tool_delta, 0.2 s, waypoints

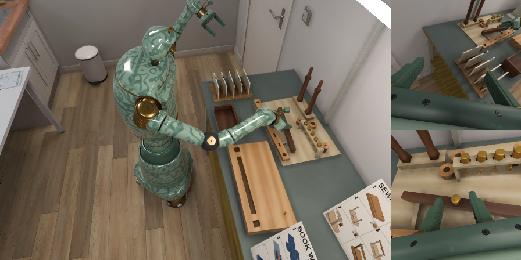R 432 1075 874, 71 64 29, 38 0 -92, 47. L 104 873 1470, 72 53 -45, -52 0 -85, 110. Base. Camera 1173, -3 79 62, 100 4 0

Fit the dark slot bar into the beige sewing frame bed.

R497500513499499499500 L500500500 B500500500
